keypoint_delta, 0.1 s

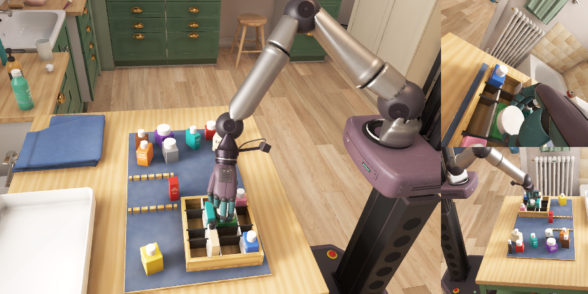R 63 786 700, -1 100 1, -7 1 -100, 46, tips 14 17 124, 24 77 125, 6 78 125, -11 43 56, -22 42 51. Base. Camera 872, 4 63 78, 100 -6 0

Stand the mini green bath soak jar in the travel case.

R500502500500500495500500504t500499500i500501500m500501500r500500500l501499501 B500500500
